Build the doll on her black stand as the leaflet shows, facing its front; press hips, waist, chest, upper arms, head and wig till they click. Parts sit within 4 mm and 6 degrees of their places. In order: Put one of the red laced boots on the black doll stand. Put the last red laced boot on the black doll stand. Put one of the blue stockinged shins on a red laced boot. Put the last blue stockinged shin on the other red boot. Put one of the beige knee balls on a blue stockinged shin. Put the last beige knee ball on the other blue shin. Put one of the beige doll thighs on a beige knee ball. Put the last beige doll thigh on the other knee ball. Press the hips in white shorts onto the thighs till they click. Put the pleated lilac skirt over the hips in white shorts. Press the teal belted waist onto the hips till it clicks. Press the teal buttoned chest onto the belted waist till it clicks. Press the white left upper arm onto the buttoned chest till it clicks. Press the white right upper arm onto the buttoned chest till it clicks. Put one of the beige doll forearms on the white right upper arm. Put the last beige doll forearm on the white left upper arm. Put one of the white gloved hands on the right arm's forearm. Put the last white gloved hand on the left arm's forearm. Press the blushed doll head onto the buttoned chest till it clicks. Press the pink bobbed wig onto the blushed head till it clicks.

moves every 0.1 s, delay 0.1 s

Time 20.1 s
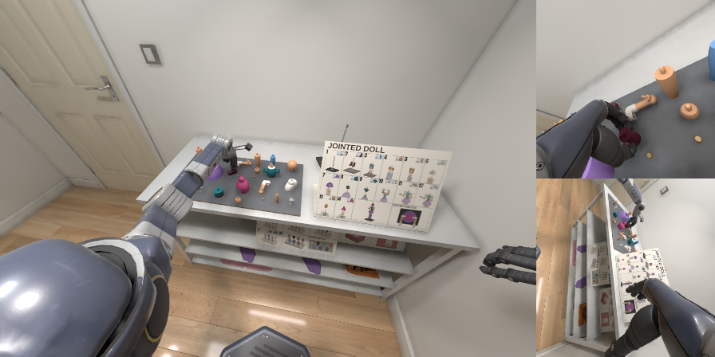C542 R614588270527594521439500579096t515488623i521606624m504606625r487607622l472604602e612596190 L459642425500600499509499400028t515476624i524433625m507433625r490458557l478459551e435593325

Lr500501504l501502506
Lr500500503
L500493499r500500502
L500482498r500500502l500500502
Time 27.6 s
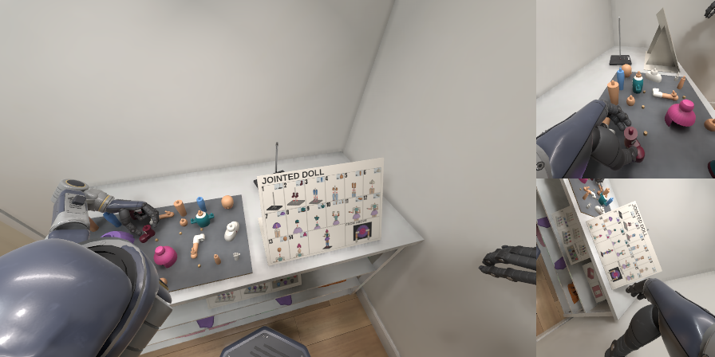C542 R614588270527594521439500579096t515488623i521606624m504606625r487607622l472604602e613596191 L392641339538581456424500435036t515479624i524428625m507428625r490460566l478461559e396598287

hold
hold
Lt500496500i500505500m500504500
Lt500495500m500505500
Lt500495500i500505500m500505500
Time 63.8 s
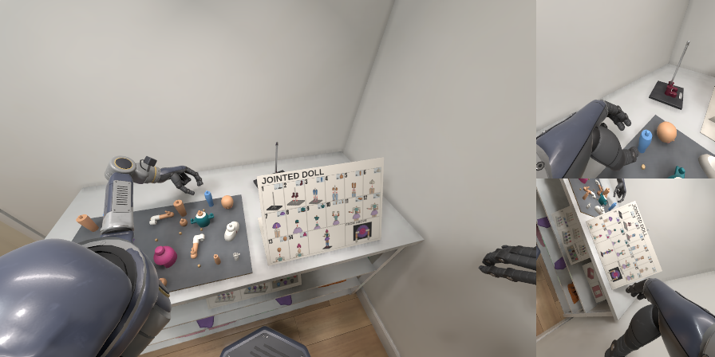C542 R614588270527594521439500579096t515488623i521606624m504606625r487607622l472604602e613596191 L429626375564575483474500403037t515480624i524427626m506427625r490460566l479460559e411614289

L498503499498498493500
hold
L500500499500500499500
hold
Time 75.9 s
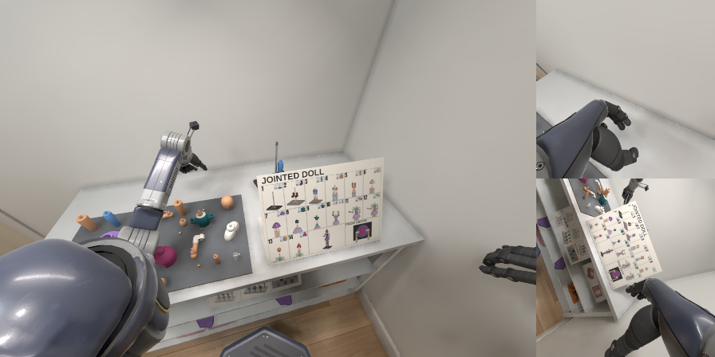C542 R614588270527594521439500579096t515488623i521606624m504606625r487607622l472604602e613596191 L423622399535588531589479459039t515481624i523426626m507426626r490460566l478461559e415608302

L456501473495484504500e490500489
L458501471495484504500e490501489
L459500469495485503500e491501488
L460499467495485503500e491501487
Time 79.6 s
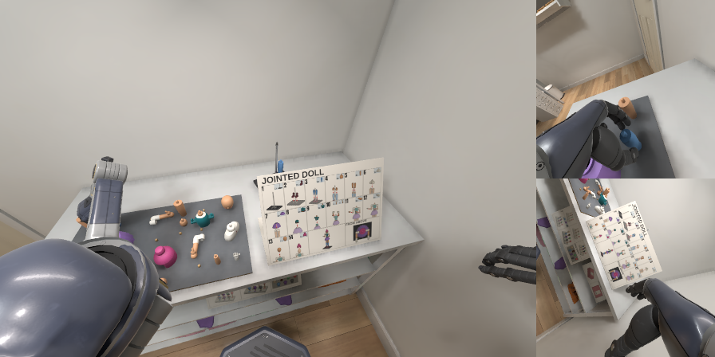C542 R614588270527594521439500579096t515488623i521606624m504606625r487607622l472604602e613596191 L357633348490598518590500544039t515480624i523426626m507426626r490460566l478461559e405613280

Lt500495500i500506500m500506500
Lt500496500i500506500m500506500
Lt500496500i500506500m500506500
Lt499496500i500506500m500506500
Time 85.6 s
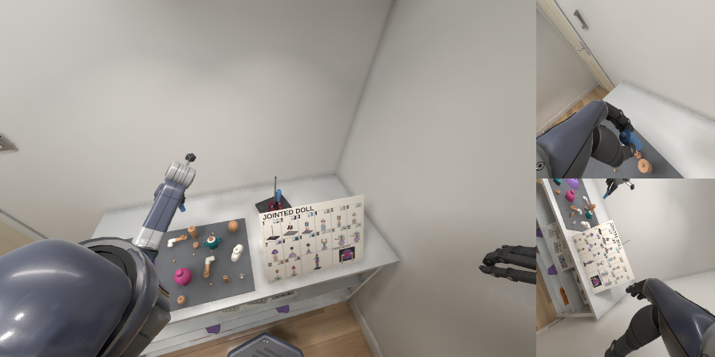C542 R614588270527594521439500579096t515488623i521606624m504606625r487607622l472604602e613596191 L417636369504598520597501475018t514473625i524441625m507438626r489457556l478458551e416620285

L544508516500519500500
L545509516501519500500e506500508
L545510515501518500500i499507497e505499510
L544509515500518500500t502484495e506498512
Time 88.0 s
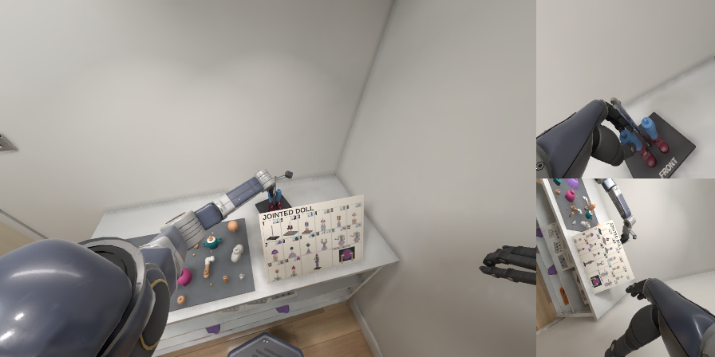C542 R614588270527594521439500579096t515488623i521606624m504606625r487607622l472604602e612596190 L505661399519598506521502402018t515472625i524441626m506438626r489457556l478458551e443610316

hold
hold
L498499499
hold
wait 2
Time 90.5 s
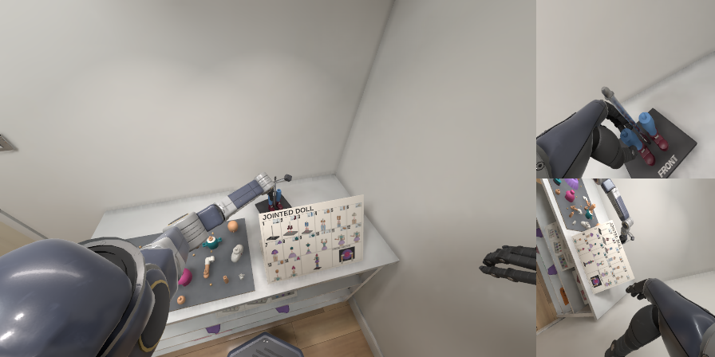C542 R614588270527594521439500579096t515488623i521606624m504606625r487607622l472604602e612596190 L505666400519598504521500402034t515480625i524432626m506430626r490458558l478459553e444610315

Lm500499499r500501504l500501502
Lr500499503l500500502
Lr500500502l500500502
L498497499500501501500r500500502
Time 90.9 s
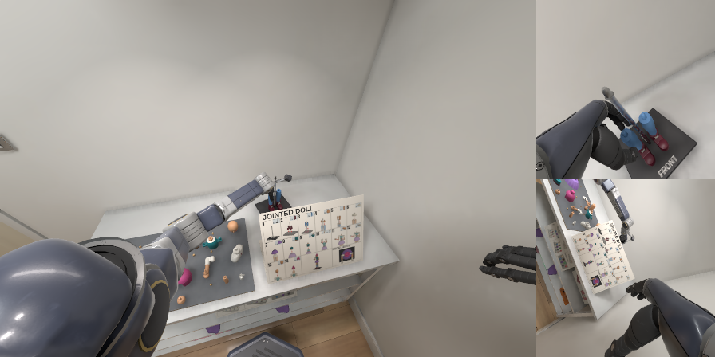C542 R614588270527594521439500579096t515488623i521606624m504606625r487607622l472604602e612596190 L505666400519598504521500402037t515480625i524427626m506427625r490458563l478460557e444611315

L495488497500502503500
L491478494499503505500r500500502l501500501
L479474486498505508500l501500501e480495499
L467476479498507509500t500501500i500499500m500499500r500501501e471498493
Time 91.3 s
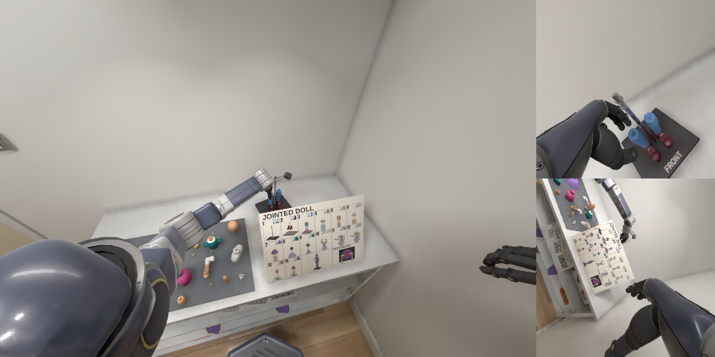C542 R614588270527594521439500579096t515488623i521606624m504606625r487607622l472604602e612596190 L500658396511599502516500401037t515479625i524427626m506427625r490459565l479460558e439609315

L460484474498507510500l500501501e467502485
L457491471498507510500e468505480
L455496471499507510500e468507475
L455500471499507510500e470507471
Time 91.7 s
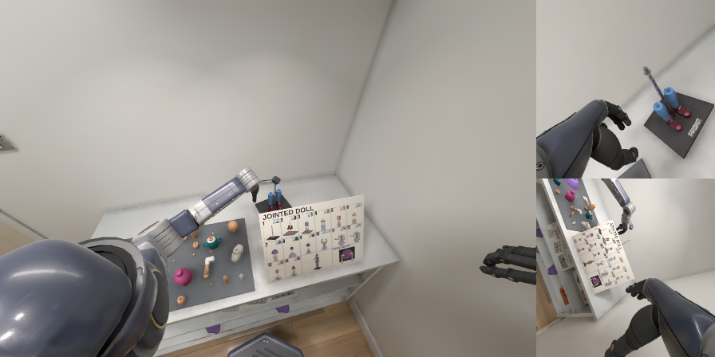C542 R614588270527594521439500579096t515488623i521606624m504606625r487607622l472604602e613596190 L481653385497600501505501400039t515480625i524426626m506426625r490460566l478461559e424611306

L455503470499506510500e472506469
L455506470499506509500e473506466
R499500499 L455508470499506509500e475505463
L456510471499506509500e477503461
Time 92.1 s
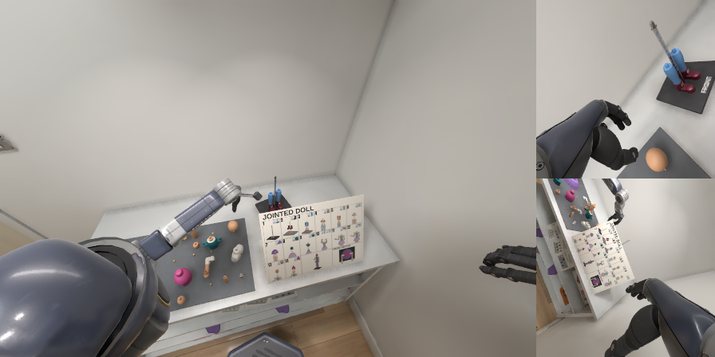C542 R614588270527594521439500579096t515488623i521606624m504606625r487607622l472604602e613596191 L460655372482598501496501400039t515480625i524426626m506426625r490460566l478461559e412614290

L457512471500506509500e479501459
L457514471500506509500e480498458
L458516472500506509500e481494458
L459519473501505509500e478484464
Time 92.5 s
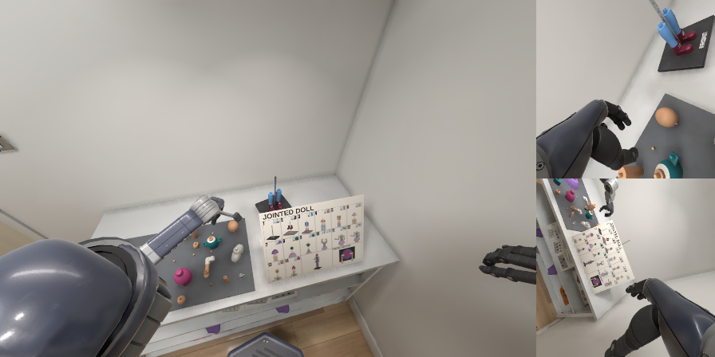C542 R614588270527594521439500579096t515488623i521606624m504606625r487607622l472604602e613596191 L441662361469595504486500401039t515480625i524426626m506426625r490460566l478461559e402613271

L461523474501506509500e472471475
L463527475501506509500e471465485
L469529479501505508500e479471494
L477529484501505507500e488481500
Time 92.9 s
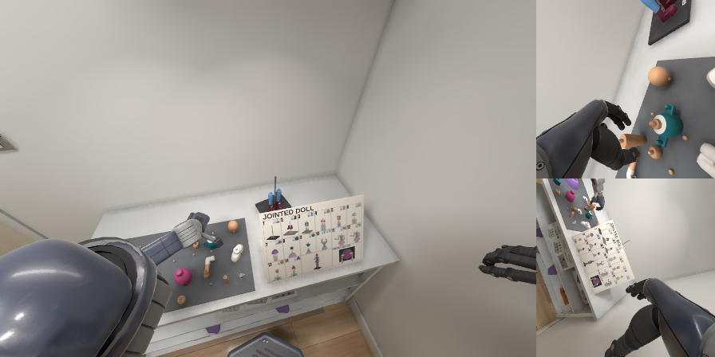C542 R614588271527594521439500579096t515488623i521606624m504606625r487607622l472604602e613596191 L425673351457590510478500403039t515480625i524426626m506426625r490460566l478461559e392601264

L487525490501504506500e495490506
L494519495501503504500e499497509
L498511498e500499506
L499503498500500501500
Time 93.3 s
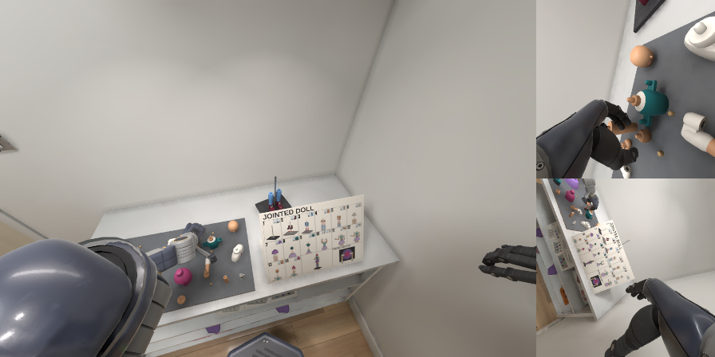C542 R614588271527594521439500579096t515488623i521606624m504606625r487607622l472604602e613596191 L421682348452587513473500404039t515480625i524426626m506426625r490460566l478461559e390598266

hold
hold
hold
hold
L500507500e500499507
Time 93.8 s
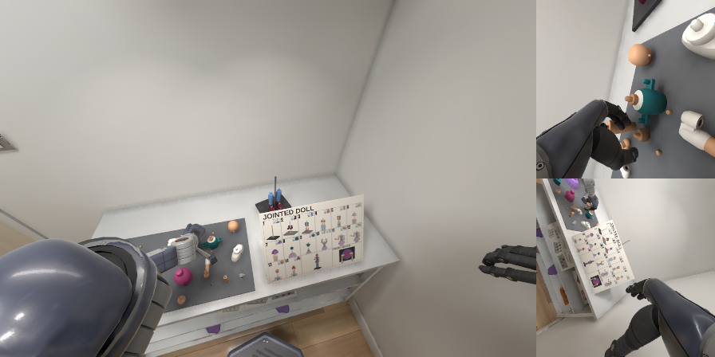C542 R614588271527594521439500579096t515488623i521606624m504606625r487607622l472604602e613596191 L421682348452587513473500404039t515480625i524426626m506426625r490460566l478461559e390598266

L500514500e501500512
L499516499e503504508
L500515499
L500511499
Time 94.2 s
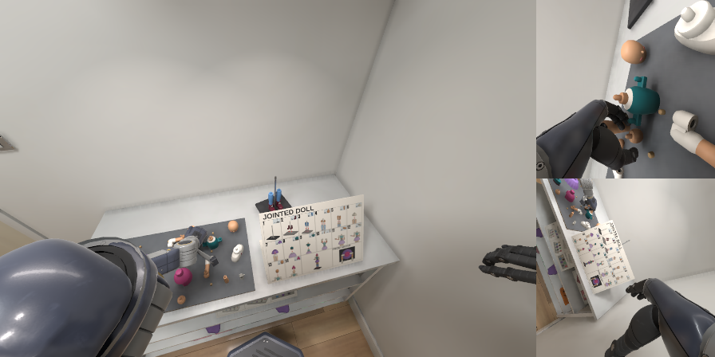C542 R614588270527594521439500579096t515488623i521606624m504606625r487607622l472604602e613596191 L421688348452587513473500404039t515480625i524426626m506426625r490460566l478461559e392600269

L500506499
hold
L499501499i500499500
Lt500494500i500505500m500504500
Lt500493500i500506500m500505500
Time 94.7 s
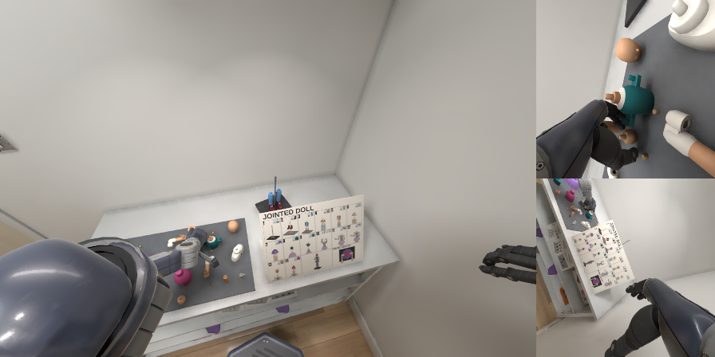C542 R614588271527594521439500579096t515488623i521606624m504606625r487607622l472604602e613596191 L421690348452587513473500404039t515480625i524427626m506426625r490460566l478461559e392601269

Lm500505500
Lt500494500i500507500m500505500
Lt500494500i500506500m500505500
Li500507500m500505500
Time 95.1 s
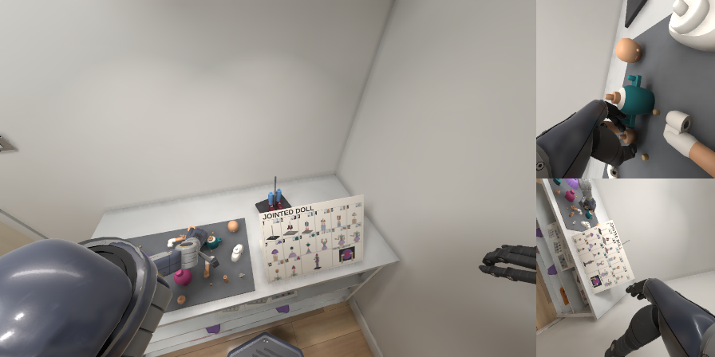C542 R614588271527594521439500579096t515488623i521606624m504606625r487607622l472604602e613596191 L421690348452587514473500404024t515472625i523432626m506433625r490460566l478461559e392601269

Lt500500499i500503499m500505500
Lm500505500
Lt500494499i500505499m500501500
Lt501487498i500507499m500501499r500500499l501499499
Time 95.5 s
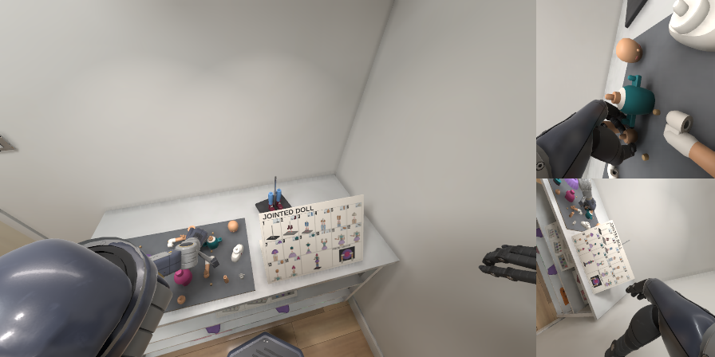C542 R614588271527594521439500579096t515488623i521606624m504606625r487607622l472604602e613596191 L421690348452587513473500404022t515473625i523434626m506438626r490460566l478461559e392601269

Lt502482495i499509498m500503497r500500497l501500497
Lt502482495i499510497m500506497
L500500499r500500497l501500497
L500496499t502484495i499511497r500500497l501499498
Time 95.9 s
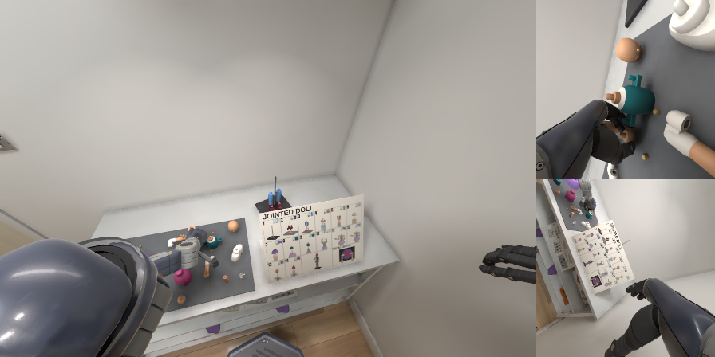C542 R614588271527594521439500579096t515488623i521606624m504606625r487607622l472604602e613596191 L421690348452587513473500404018t514469625i524434626m506437625r490460563l479461557e392601269

L500490499l501499498
L499483499t502489497i499509498m500504499r500500497l500500498
L499481499t503489497l500500498
L499487499r500499497l500500498
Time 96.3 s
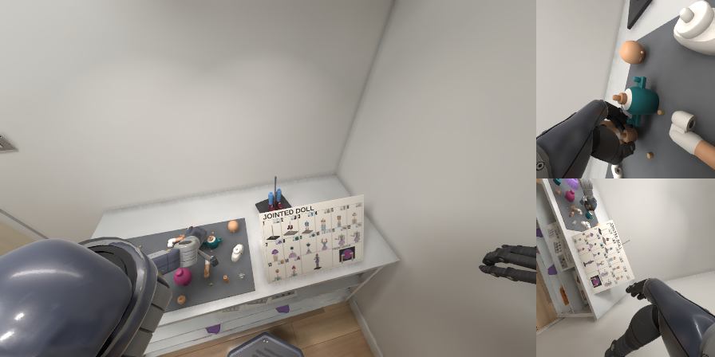C542 R614588270527594521439500579096t515488623i521606624m504606625r487607622l472604602e613596191 L421684348452587513473500404019t514469625i525435626m507437625r490460560l479460554e390597269

Lt503488497l500499498
hold
Lr500499498
hold
Ll500499499
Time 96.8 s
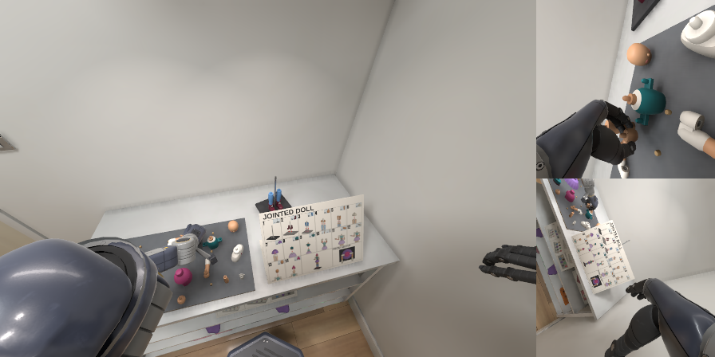C542 R614588270527594521439500579096t515488623i521606624m504606625r487607622l472604602e613596191 L421682348452587513473500404019t515470625i525435626m507437625r490458556l478459551e390597269

Lr499499499
L501500499
hold
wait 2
L501487500
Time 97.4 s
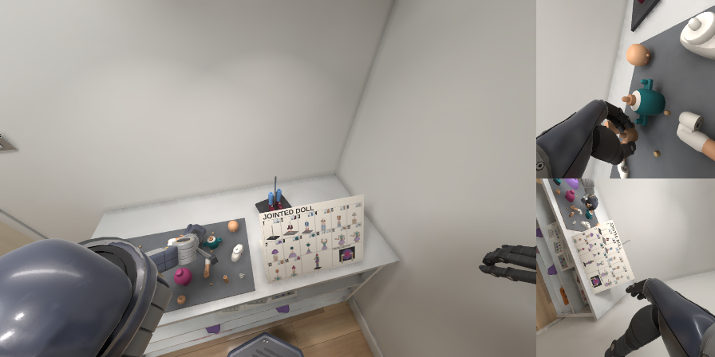C542 R614588271527594521439500579096t515488623i521606624m504606625r487607622l472604602e613596191 L421683348452587513473500404019t515470625i525435626m507437625r490458556l478458551e390597269

L504474501
L512465503e493482510
L521462506e496485517
L529463509e500491523
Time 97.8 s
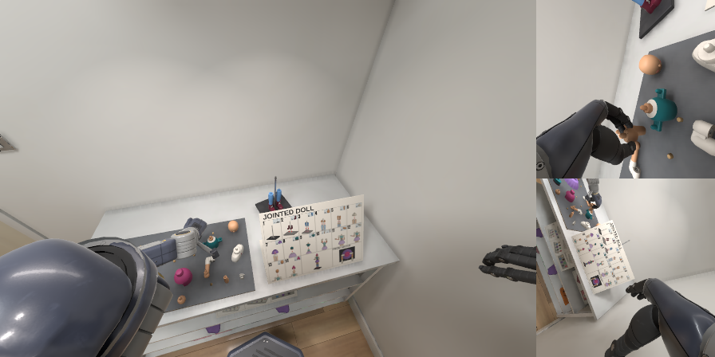C542 R614588271527594521439500579096t515488623i521606624m504606625r487607622l472604602e613596191 L426669350452587513473500404019t515470625i525435626m507437625r490458556l478458551e388591273

L535466512500500499500e506497530
L540471513
L542475514500501500500
L544479515
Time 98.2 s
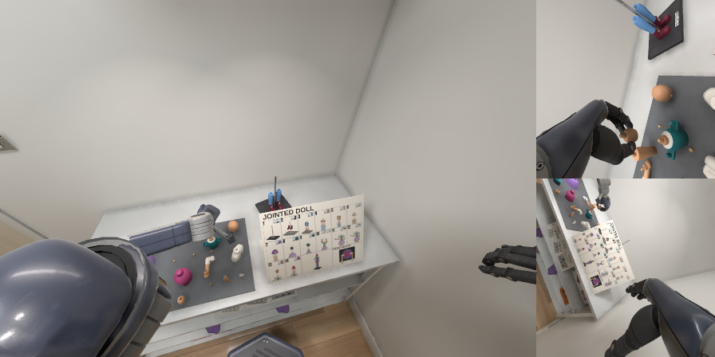C542 R614588270527594521439500579096t515488623i521606624m504606625r487607622l472604602e613596191 L444656355453587513472500404019t515470625i525435626m507437625r490458556l478458551e392591287

L545481516
L545484516t504488497i497509497r500499500e531507542
L546486517e533504541
L546488518501501499500e537504537
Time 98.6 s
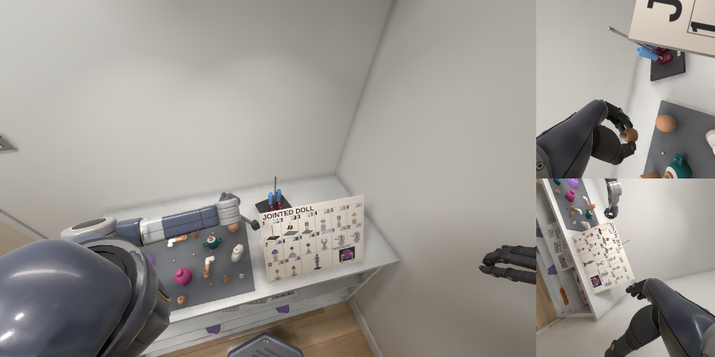C542 R614588270527594521439500579096t515488623i521606624m504606625r487607622l472604602e613596191 L464648363453587513472500404019t516470625i524434626m507438625r490457556l478458551e406595305

L546490518e539503533
L546491519e542500532
L546492519t500487497e544498529
L546493520e544496525
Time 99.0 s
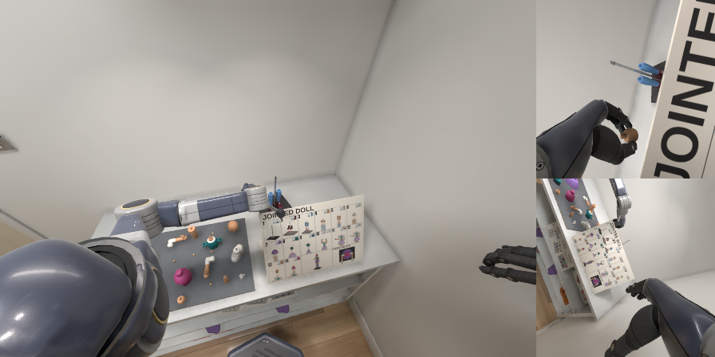C542 R614588270527594521439500579096t515488623i521606624m504606625r487607622l472604602e612596190 L485645371453587514472500404019t517470625i523434626m507438625r490457556l478458551e425595319

L546495521501501499500e545494522
L545497523t501486496e545493518
L544499524t501484495i499510497m500504498e546493514
L542501526t502483495i499511497m499505498e547492510
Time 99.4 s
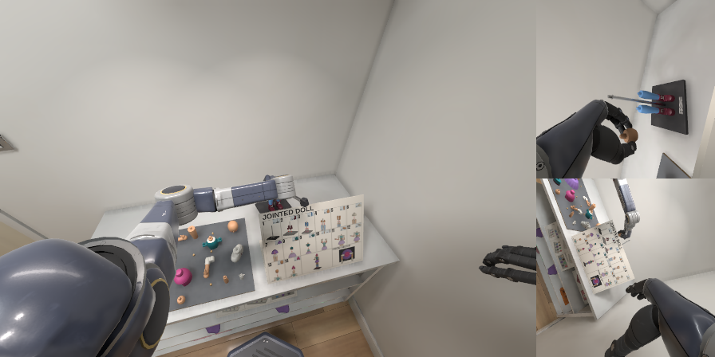C542 R614588270527594521439500579096t515488623i521606624m504606625r487607622l472604602e612596190 L506644381454587514471500404019t516470625i523434626m507438625r490457556l478458551e445592327

L540504529501501499500e547491507
L534508533t502484495
L524512535501501499500m500505498
L505515533
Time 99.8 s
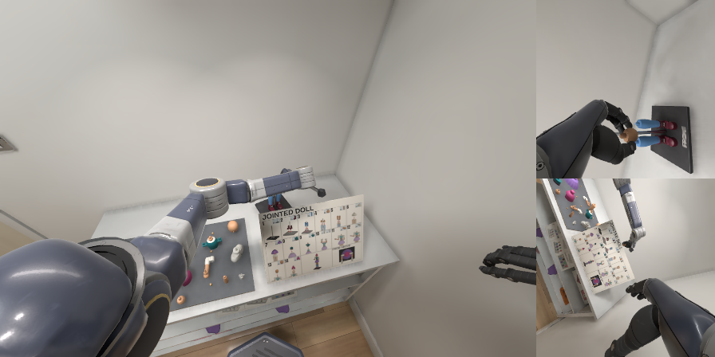C542 R614588270527594521439500579096t515488623i521606624m504606625r487607622l472604602e612596190 L521647395454588514471500404018t516469625i524434626m506438625r490457556l478458551e466589328

L489516527501501498500
L481514518
L480510511501501499500
L487505505t501486496i498510497m500504498
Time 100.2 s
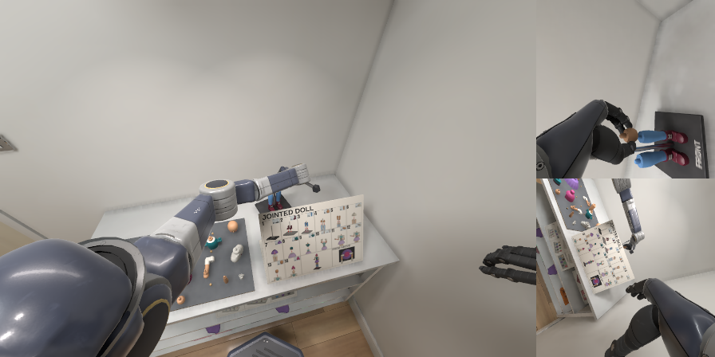C542 R614588270527594521439500579096t515488623i521606624m504606625r487607622l472604602e612596190 L516653404455588515470501405018t516469625i524434626m506438625r490457556l478458551e467591327

Lt501488497i499509498m500503499
L499499500
hold
hold
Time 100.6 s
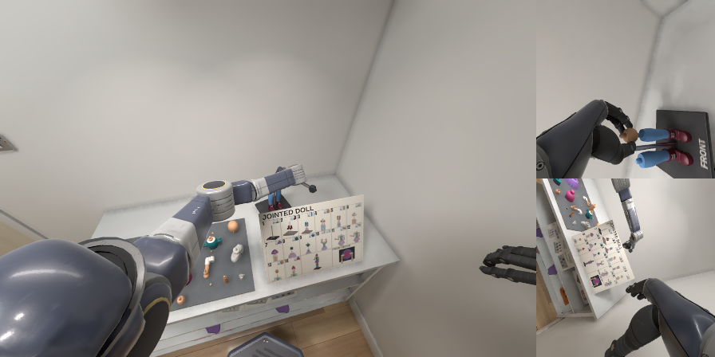C542 R614588270527594521439500579096t515488623i521606624m504606625r487607622l472604602e612596190 L515654404455588516469501405019t515470625i524434626m506437625r490457556l478458551e466591327

hold
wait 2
L498499499
L497499499
hold
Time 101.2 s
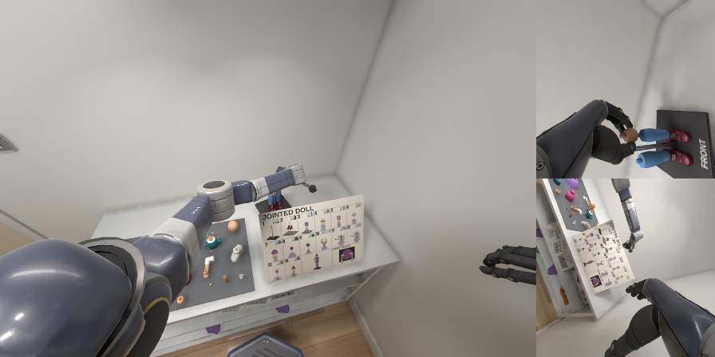C542 R614588270527594521439500579096t515488623i521606624m504606625r487607622l472604602e612596190 L515654404456588516469502405019t515470625i524434626m506437625r490457556l478458551e465591327

hold
hold
L498502500
L498505500
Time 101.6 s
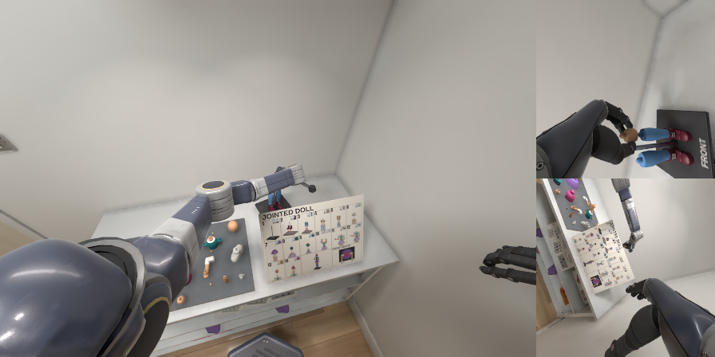C542 R614588270527594521439500579096t515488623i521606624m504606625r487607622l472604602e612596190 L515654405455588516469502405019t516470625i524435626m506438625r490457556l478458551e466591328

L498508499
L497510499
L497510499t501485495i498510497m500504498
L498507499t501487496m500503498
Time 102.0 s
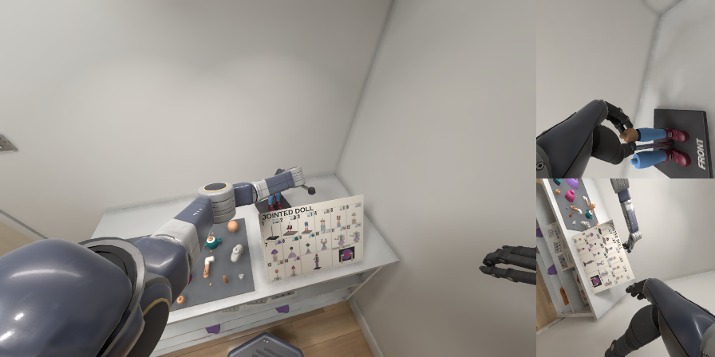C542 R614588270527594521439500579096t515488623i521606624m504606625r487607622l472604602e612596190 L515658404455588516470501405019t516470625i524435626m506438625r490457556l478458551e467593327

L498504500t501485496
Lt501484495i498511497m500504498
Lt501483495m500504499
hold
Lt501487497i499508498m500503499
Lt500496499i500503499m500501499
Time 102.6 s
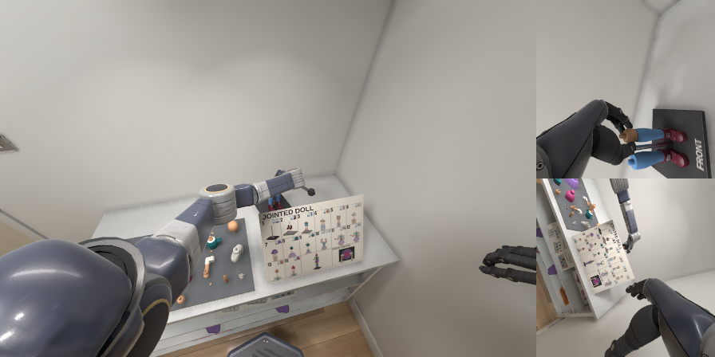C542 R614588270527594521439500579096t515488623i521606624m504606625r487607622l472604602e612596191 L515659405456588516469502405019t515471625i524435626m506438625r490457556l478458551e467593327

Lt500501500i500499500m500499500
Lt500502500i500498500m500498500
L498501499t500503500i500496500m500496500
Lt500504500i500496500m500495500
Lt500508499i500494499m500492500r500502503l500502504
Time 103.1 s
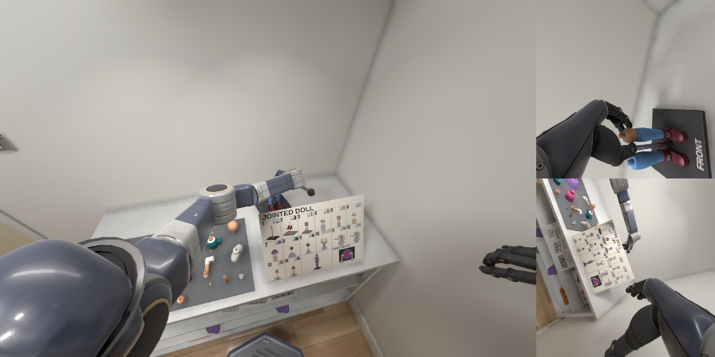C542 R614588270527594521439500579096t515488623i521606624m504606625r487607622l472604602e612596190 L515659404455588516470502405026t515474625i524431626m506434624r490457556l478458551e467593326

Lt500508500m500494501r500503504l500501503
Lt500504500i500498500r500501505l501502506
Lr500501503l501501505
L499498499t500499500m500499500l500500504
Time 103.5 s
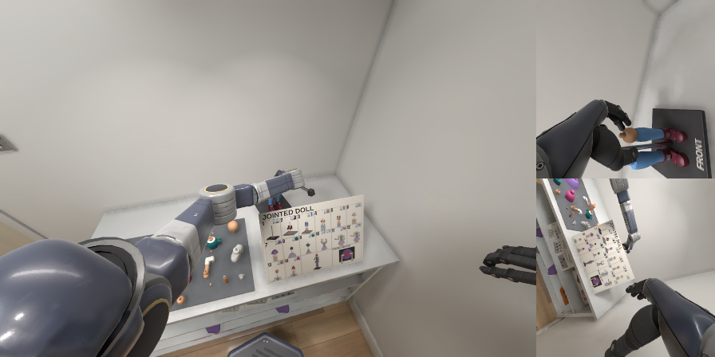C542 R614588270527594521439500579096t515488623i521606624m504606625r487607622l472604602e612596190 L515659404455588516469502405038t515480625i524427626m506428625r490459561l479461557e467593326

L504489497t500499500r500500502l500500502
L508479493r500500502l500500502e501490505
L509472484r500500502
L507471476r500500502
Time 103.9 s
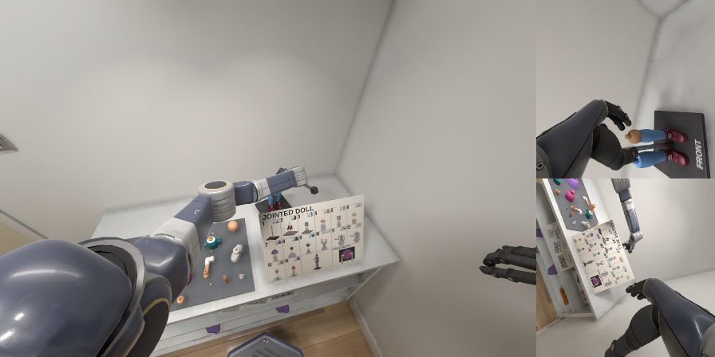C542 R614588270527594521439500579096t515488623i521606624m504606625r487607622l472604602e612596190 L518651401456588516469502405037t515479625i524428626m506427625r490460564l478461559e465590328

L502476472r500500502
L498483471r500500502
L497488476499499500500
L498490483
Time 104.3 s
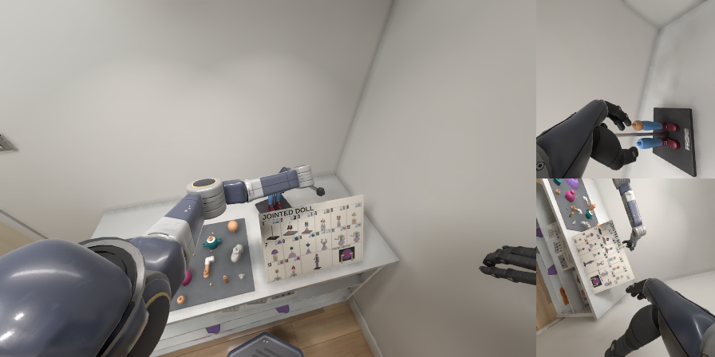C542 R614588270527594521439500579096t515488623i521606624m504606625r487607622l472604602e612596190 L518643390456588516470502405037t515479625i524428626m506427625r490460566l478461560e459590329

L499494491
hold
L499499499
hold
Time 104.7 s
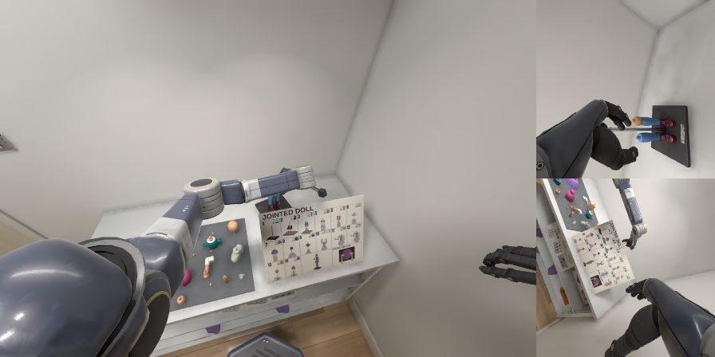C542 R614588270527594521439500579096t515488623i521606624m504606625r487607622l472604602e612596190 L518642387456588515470501405037t515479625i524428626m506427625r490460566l478461560e458590329

hold
R498494499e501495501 L499495499e502491501
R499486499e501486501 L499486500e501483501
R499479499e501479501 L499478500e501479501
R498475499e502477502 L498475499e501479500
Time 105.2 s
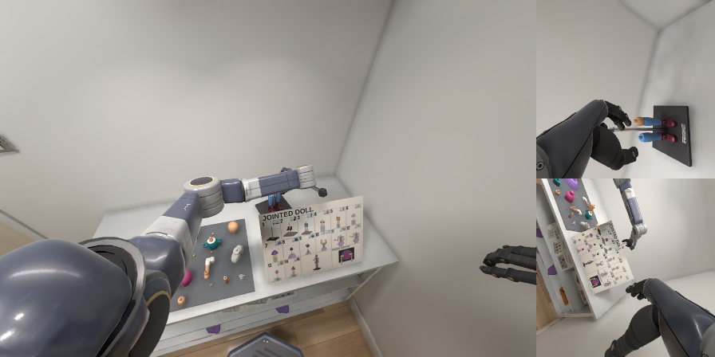C542 R614588270527594521439500579096t515488623i521606624m504606625r487607622l472604602e612594190 L519641387456588515470501405037t515479625i524428626m506427625r490460566l478461560e458587329

R498474499e503476502 L498475499e501478500
R499478499e501478501 L499479499e501479500
R499485500e498484500 L499485499e502481499
R498493500 L499493499
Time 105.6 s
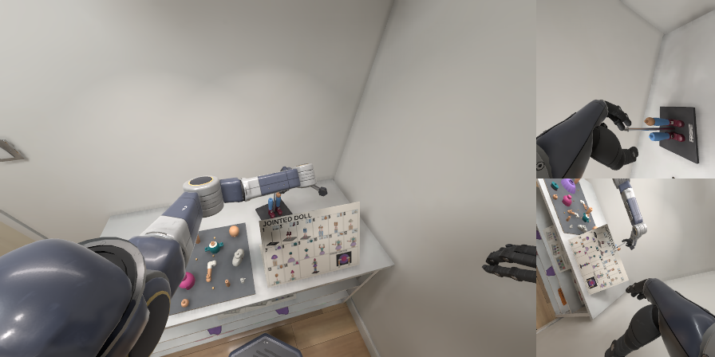C542 R614587270527594521439500579096t515488623i521606624m504606625r487607622l472604602e612594190 L519640387456588515470501405037t515479625i524428626m506427625r490460566l478461560e458588329

hold
hold
hold
R499499499
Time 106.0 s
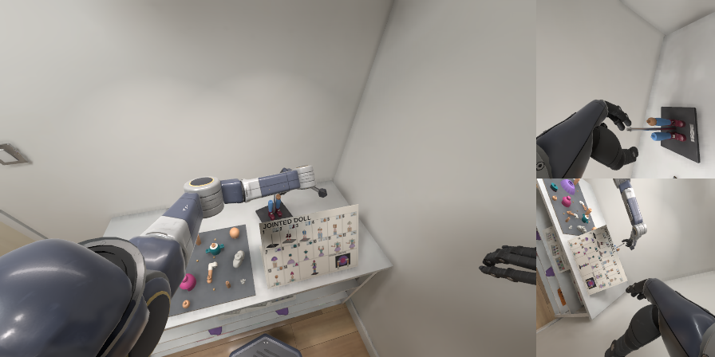C542 R614588270527594521439500579096t515488623i521606624m504606625r487607622l472604602e612596190 L519641387456588515470501405037t515479625i524428626m506427625r490460566l478461560e458589329

R499498499
R499494499e500494501 L498494500e501494500
R498486499e500487501 L499486500e501486500
R498479499e501480501 L499479499e501481500
